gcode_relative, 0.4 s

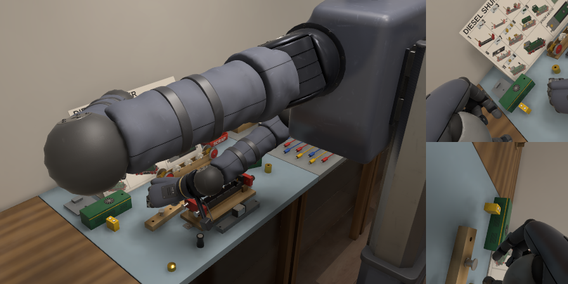R 475 155 67, 62 -41 -67, 55 84 0, 13, tips 15 27 124, 15 67 126, 7 44 74, -10 40 66, -21 39 59. L 439 300 261, 0 0 -100, -94 34 0, 14, tips 16 -26 125, 15 -67 126, 7 -43 74, -10 -40 66, -22 -39 59. Base. Camera -257 766 774, 58 -66 -48, -75 -66 0

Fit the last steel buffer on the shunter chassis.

T1 G91 G1 X0.4 Y-0.6 Z-4.6 A0.0 B0.0 C0.0 S12.9
